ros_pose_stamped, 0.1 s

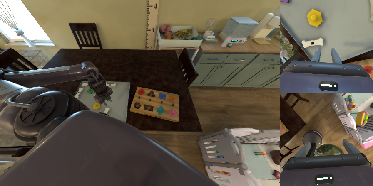R 430 -408 301, 0 0 -100, 0 -100 0, 110. L 250 413 87, 0 0 -100, 100 2 0, 34. Base. Head 35 55. Camera 113 42 669, 47 33 -82, 57 -82 0
right_pose: {position: {x: 0.4299, y: -0.4079, z: 0.3013}, orientation: {x: -1.000, y: 0.000, z: 0.001, w: 0.001}}
right_gripper: {position: 0.1100}
left_pose: {position: {x: 0.2501, y: 0.4135, z: 0.0874}, orientation: {x: 0.701, y: 0.713, z: 0.000, w: 0.001}}
left_gripper: {position: 0.0336}
base: {forward: 0.0000, left: 0.0000, turn_left: 0.000}
head: {pan: 0.605, tilt: 0.960}

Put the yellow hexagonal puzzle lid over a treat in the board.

right_pose: {position: {x: 0.4302, y: -0.4080, z: 0.3011}, orientation: {x: -1.000, y: 0.000, z: 0.000, w: 0.000}}
left_pose: {position: {x: 0.2250, y: 0.4602, z: 0.0849}, orientation: {x: 0.707, y: 0.707, z: -0.001, w: 0.001}}
base: {forward: 0.0000, left: -0.0001, turn_left: 0.000}
head: {pan: 0.603, tilt: 0.960}
